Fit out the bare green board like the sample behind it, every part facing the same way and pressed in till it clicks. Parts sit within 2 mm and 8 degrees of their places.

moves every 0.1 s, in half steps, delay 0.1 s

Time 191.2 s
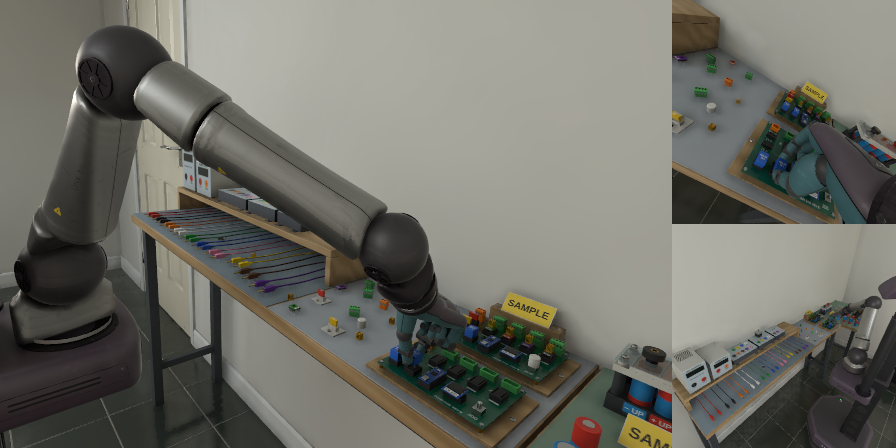C514 R534580385494599515576495564004t516534624i515562625m506545563r490542556l478542551e442489371

R498504502
R498504500
hold
R498502500
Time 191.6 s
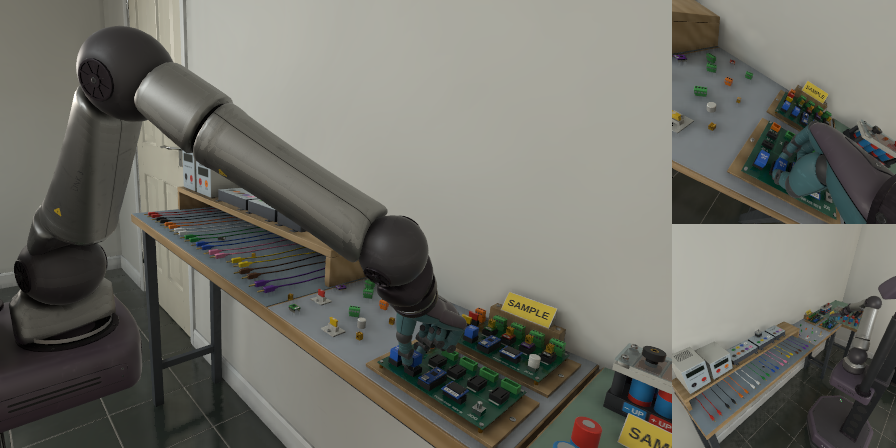C514 R534581386494599515576495564004t516534624i515562625m506545563r490542556l478542551e442489371

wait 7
R498504500
R498506500500498500500
R498508500
hold
hold
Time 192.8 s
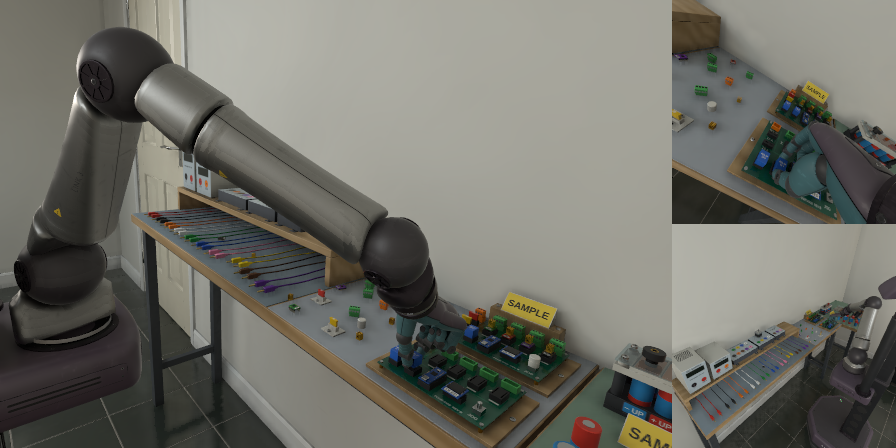C514 R534581386494599515576495565004t516534624i515562625m506545563r490542556l478542551e443490371

Rt502529487r500501500
hold
R498508500
hold
R498510500
R498514500
R496520500
R496526500
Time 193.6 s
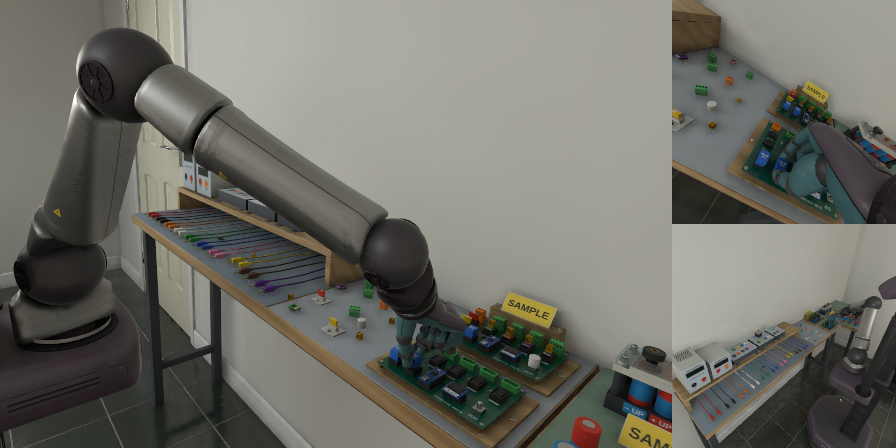C514 R534581386495599515576494565004t516534624i515562625m506545563r490543556l478542551e443490370

R496530498
R496528498t503530486
hold
hold
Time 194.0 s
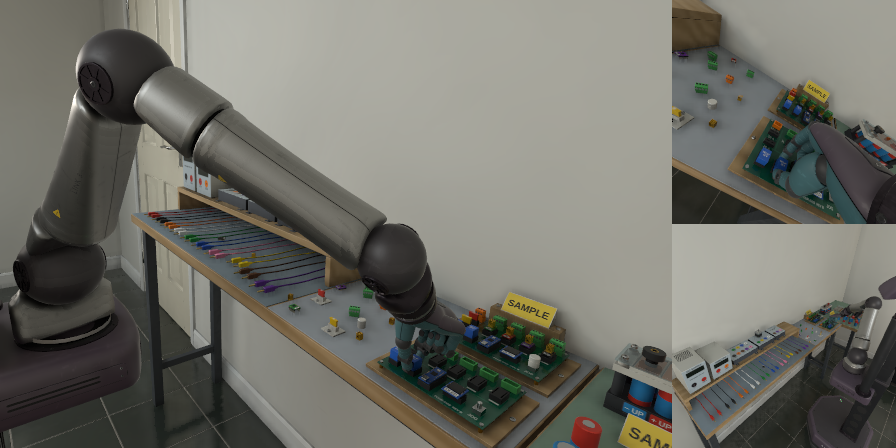C514 R534583385495599515576494565003t516535624i515562625m506545563r490543556l478542551e443490370

R498508500
R500498502t502523491i504476491
R500496502t500508498i501492498
Rt500499500i500501500
Rt500498500i500503500
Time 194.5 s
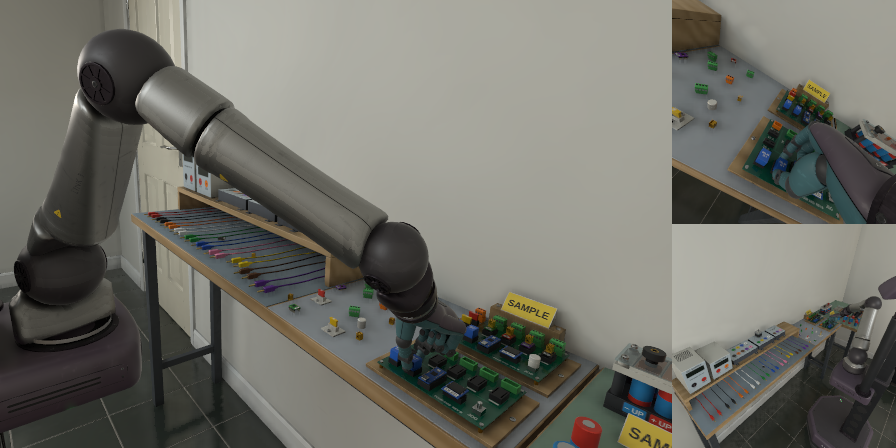C514 R534582386494599515576495565005t515534624i515562626m506545563r490543556l478542551e443490370

Rt500497500i500504500
hold
R498498500i500500499
Rt500498500i500499500m500500502r500499502l500499501
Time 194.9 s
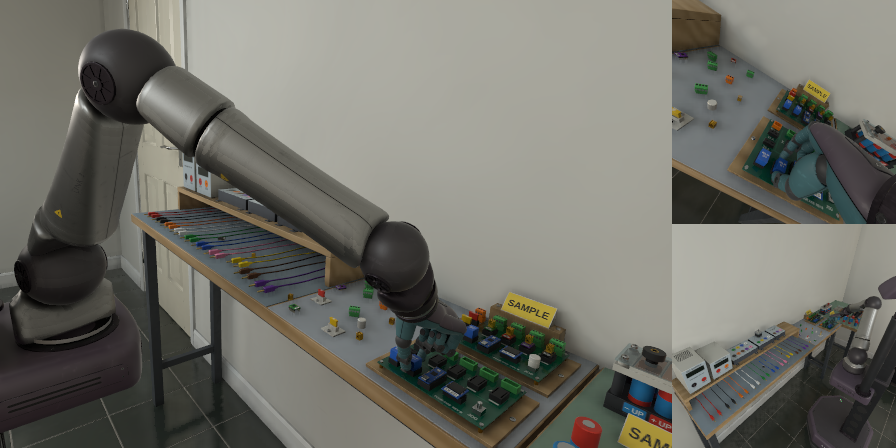C514 R534582386494599515576495565010t515530624i515567626m506545563r490543556l478542551e443490370

Rm500499505r500497503l501497503
Rm500499504r500498506l500499504
Rt500499500m500499507l500499503
Rm500500505r500500503l500501504
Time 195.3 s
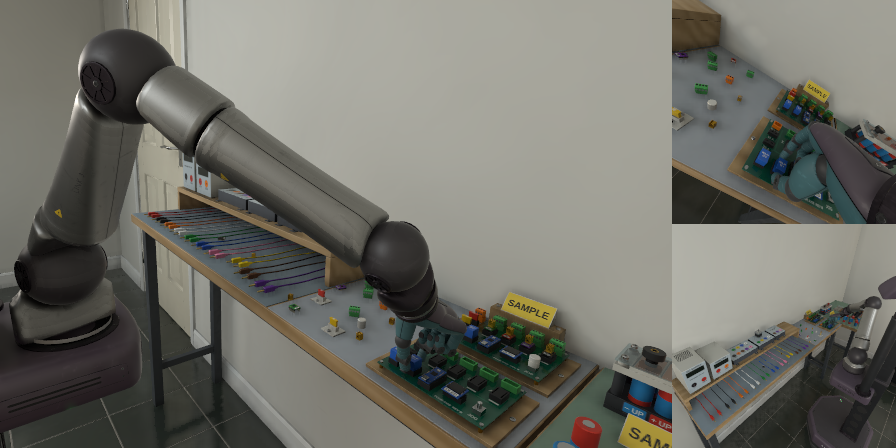C514 R534582385494599515576495565011t515529624i515566626m506543567r490540561l478540554e443490370

Rm500500505r500500502l501499504
Rr500500502
R496494502t500504500i500495500m500500502r500500503l501499502
R491472509t501507498i501492498r500500502
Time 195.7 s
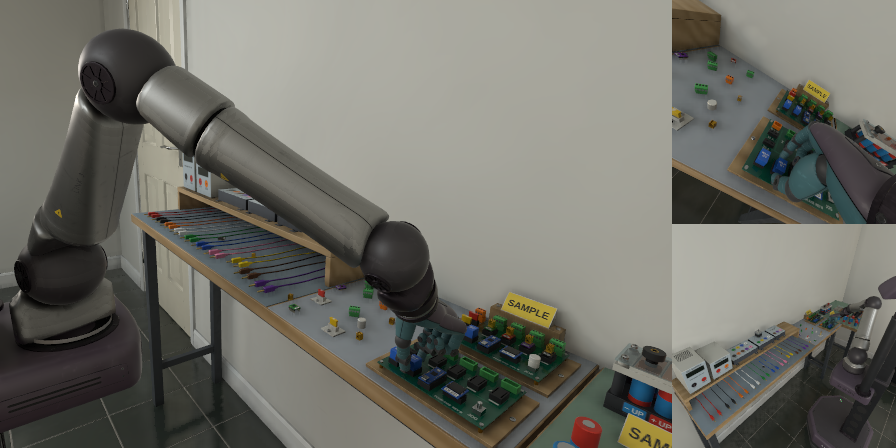C514 R534582385494599515576495565011t515529624i515566626m506543573r490540564l479539558e443490370

R478452522498502498500t500503500i500497500r500500502
R450452557494506495500t500507498i501490497r500501500
R421468591491510491500t501510497i502488496m500500497r500501498l500500498
R403486613489510489500t501511497i502488496r500500497
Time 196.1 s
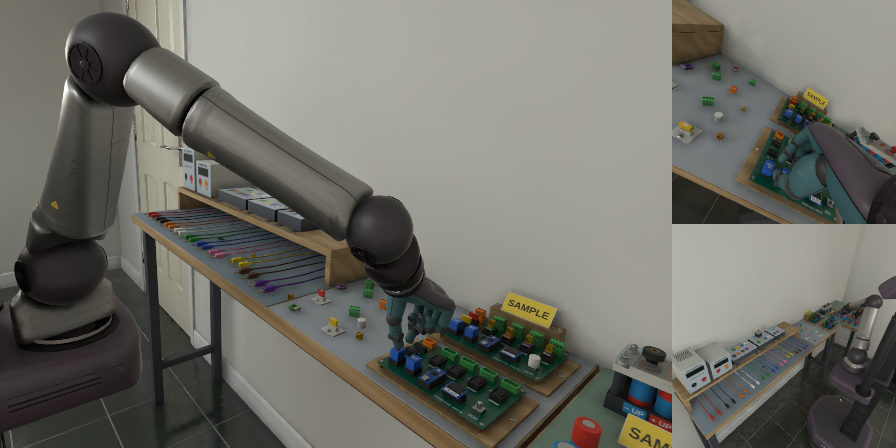C514 R530576391496599513577495563000t515536623i516557624m506543574r490540565l479539559e438486374

R398496615489510489500t500498501i500502501m500500501r500500501l500500501
R405500605491510491500t499492503i498510503
R417502590493510493500r500500502
R437512570494508495500
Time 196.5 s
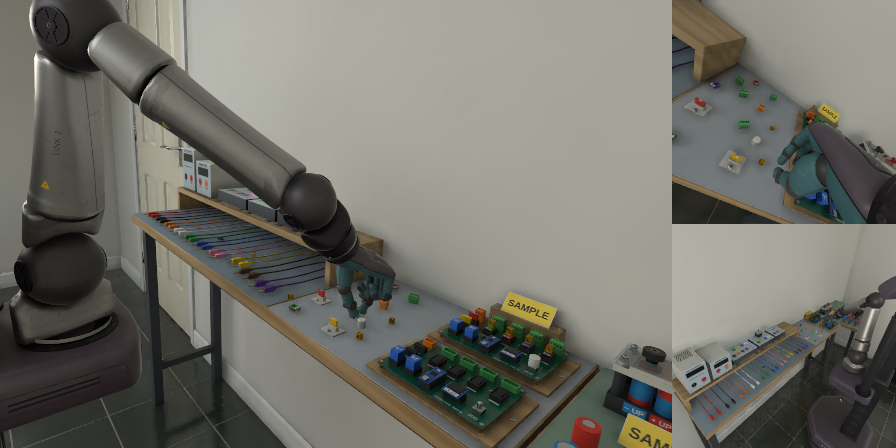C514 R513575411503600507581493559001t515535624i516558625m506543574r490541566l479539559e421476387

R455524550496504496500
R475528528498502498500
R487524513
R496516504
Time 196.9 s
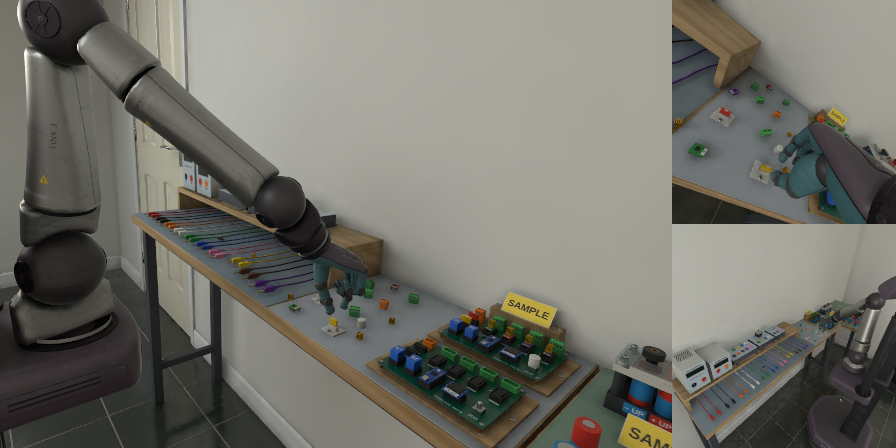C514 R506578419506600504582493556005t515532625i515561625m506543574r490540566l479539560e414473392

hold
hold
hold
R500498498
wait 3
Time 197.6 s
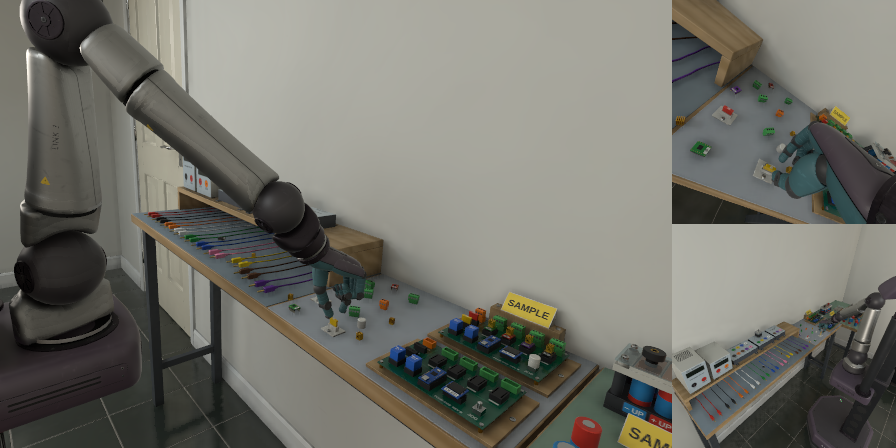C514 R506580419506600504582493556005t515532625i515561625m506543574r490540566l479539560e415474391

hold
R496510504
R493520505500502500500
R493526505
R496524504
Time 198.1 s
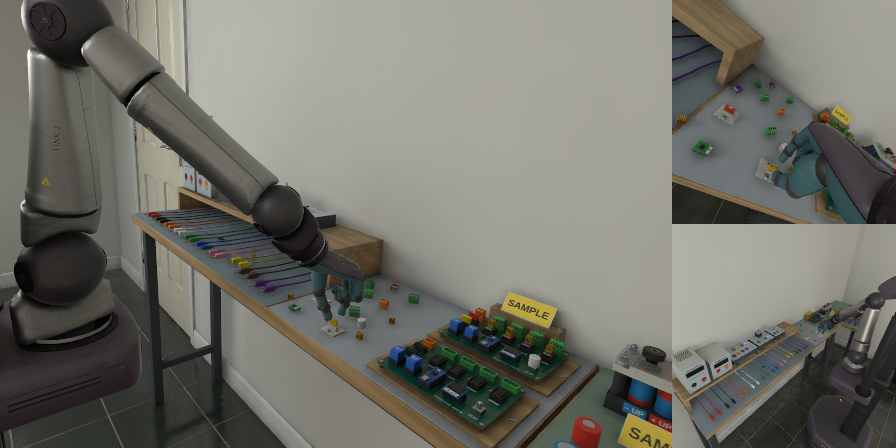C514 R505582420506600504583493556005t515532625i515561625m506543574r490540566l479539560e416474391

R498520502
R500514500
hold
hold
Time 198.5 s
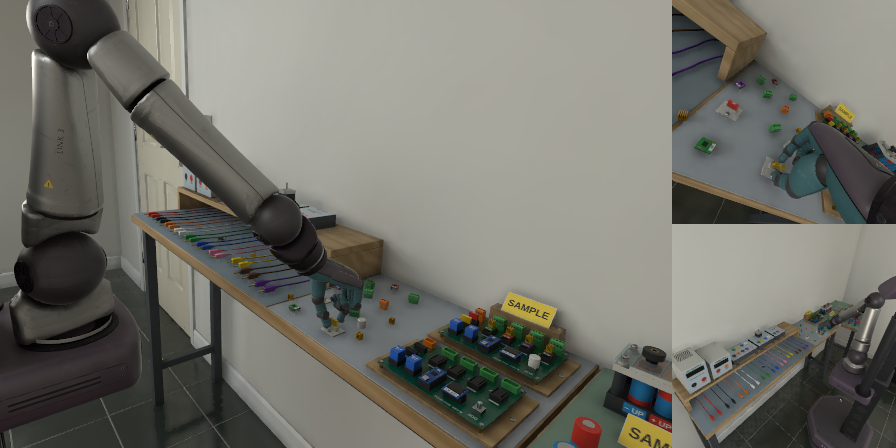C514 R505585420506600504583493556005t515532625i515561625m506543574r490540566l479539560e418475389

R498500500
Rt500506500i501496501
hold
Rt500506500i501494500
Rt500506499i501492499
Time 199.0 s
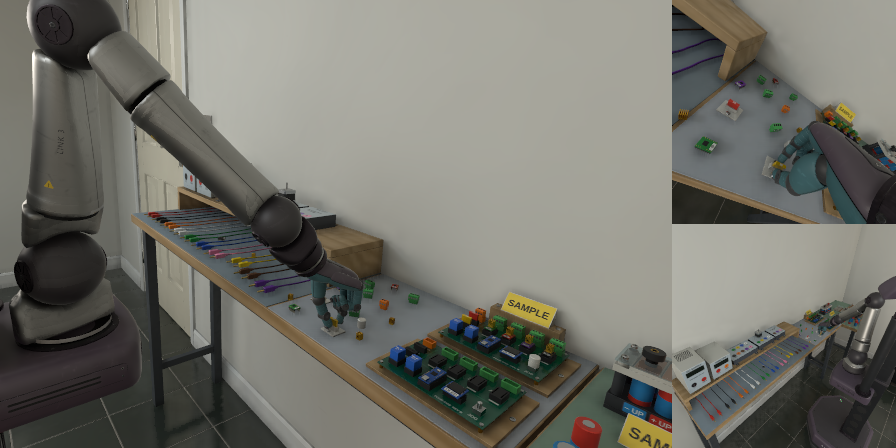C514 R505586420506600504583493556000t515536625i516559626m506543574r490540566l479539560e419475388

Rt500506499
Rt501508497i501492497m500500499r500500499l500500499
Rt502516494i503485493m500500497r500500497l501500497
Rt503521491i504479490
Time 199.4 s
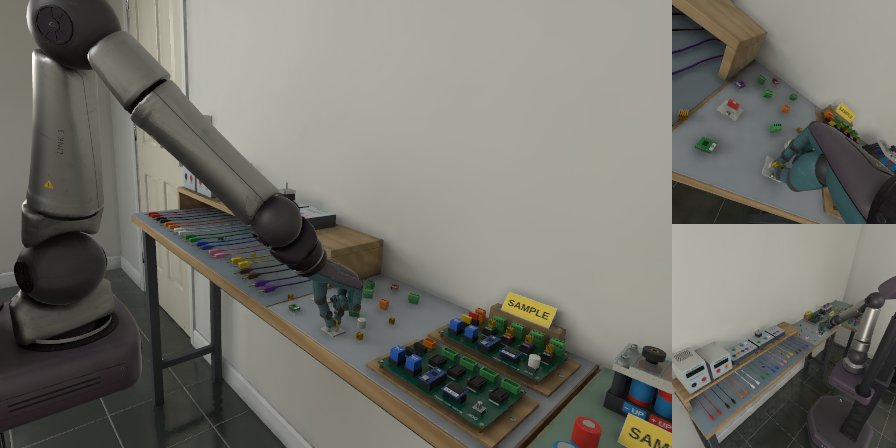C514 R505586420506600504583493556000t515539625i517554626m506543574r490540566l478539560e419475388

Rt502520491m500500497r500500497l501501497
Rt502520491m500500497r500500497l501500497
R500496498m500500497l500500498
R511478493m500500497r500500497l500500498
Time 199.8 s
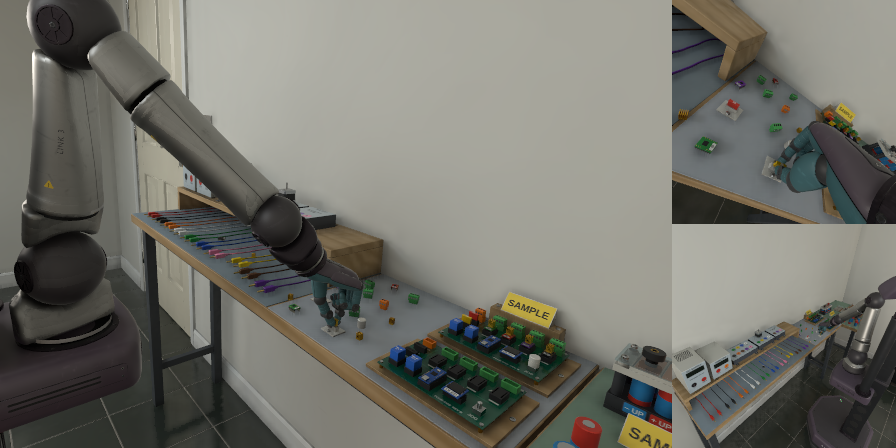C514 R505586420506600504583493556000t514541624i516554625m506543570r490540562l479540556e419475388

R524460480
R552450459t503520492m500500497r500501497l500501498
R578454439
R596470427t504520492m500500497r500501498l500501498
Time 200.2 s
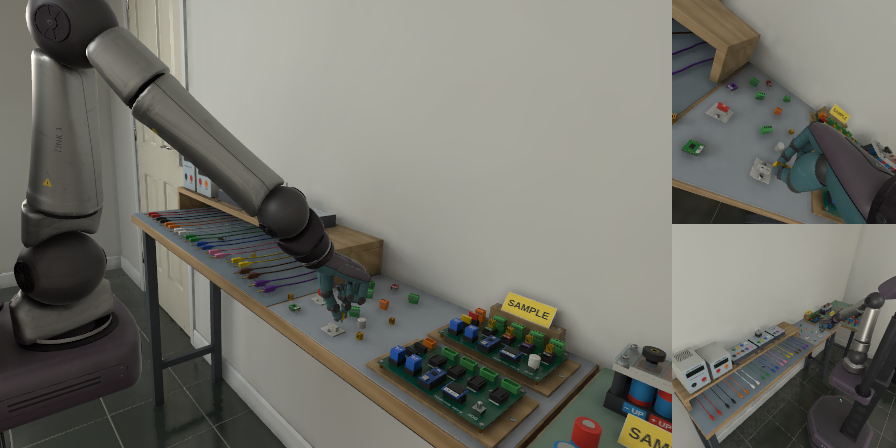C514 R509580417506600504583493556000t514541624i516554625m506543567r490540559l479540553e418474390

R598486423
R589496428
R578500437m500501499r499501499l500501499
R563504452500500498500
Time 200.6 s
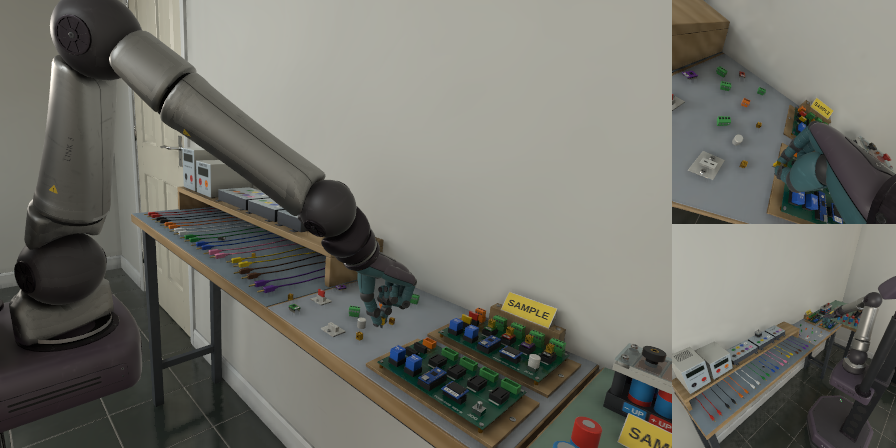C514 R526577405505600504583493556000t515541624i516554625m506544564r490541557l478541551e428478385

R548510462
R528514477
R513514487
hold
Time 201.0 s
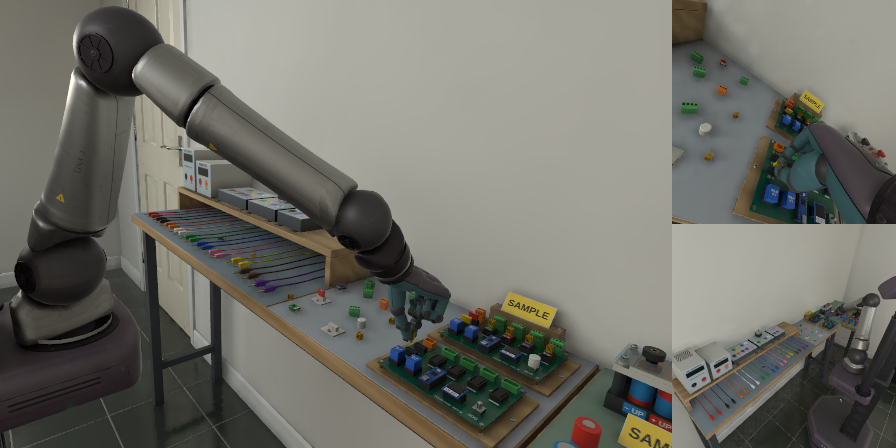C514 R535578397506600505583493556000t515541624i516554625m506545563r490542556l478542551e436483381

R500504500
hold
R498500500
hold
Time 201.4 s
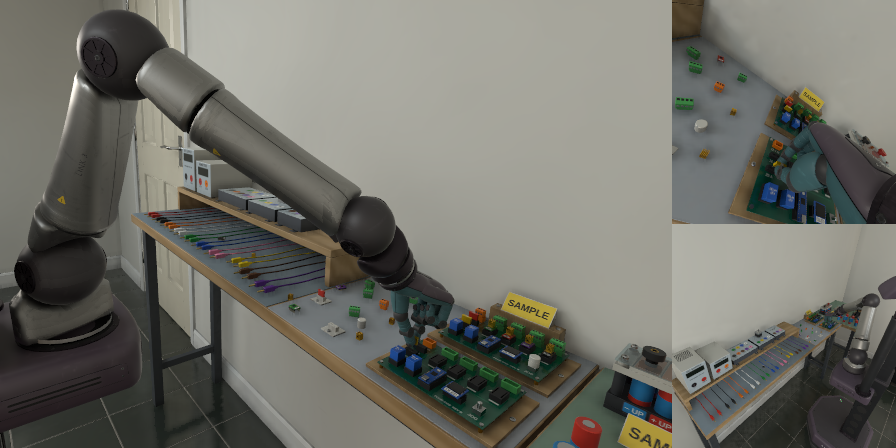C514 R536580397506600504583492556000t515541624i516554625m506545563r490542556l478542551e437484380

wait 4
R496500502500496498500
R496502502498492496500
hold
R498502500
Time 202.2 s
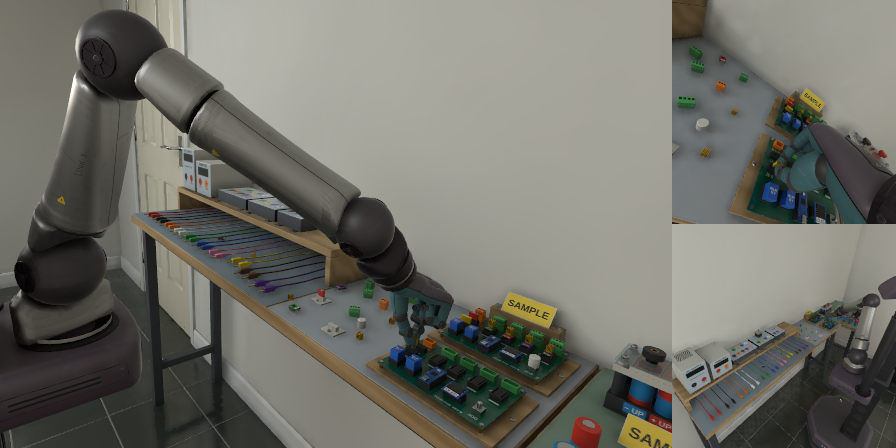C514 R536580397507600504581492557000t515541624i516554625m506545563r490542556l478542551e437484379

R498502500
R498504500
R498504500
hold
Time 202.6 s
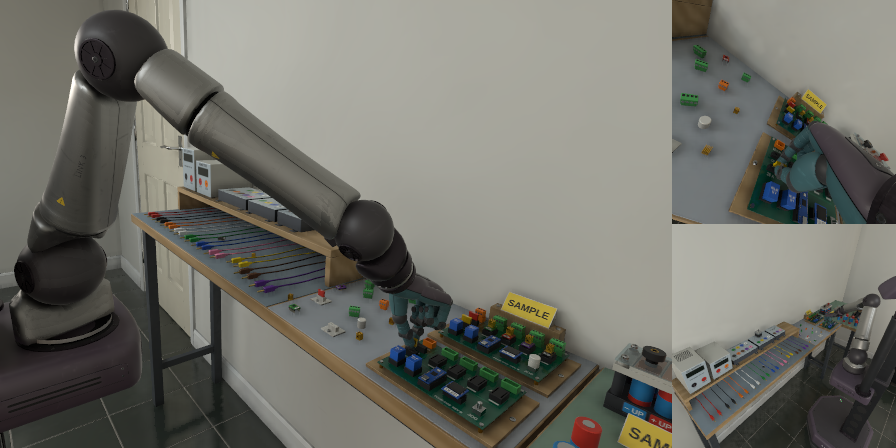C514 R536581397508600504581491559000t515541624i516554625m506545563r490542556l478542551e437484379

hold
R498502500
hold
hold
